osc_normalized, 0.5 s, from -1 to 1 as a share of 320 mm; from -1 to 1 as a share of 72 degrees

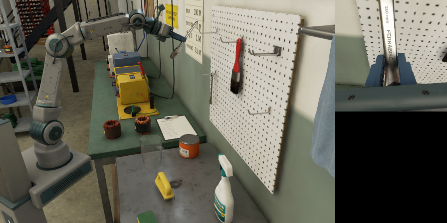R 560 -429 648, 64 -62 -45, -64 -76 14, 21. Camera -516 -1041 861, 76 50 -42, 53 -84 -5

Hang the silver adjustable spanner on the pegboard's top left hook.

[0.011, -0.003, -0.023, 0.017, 0.016, 0.001, 1.00]
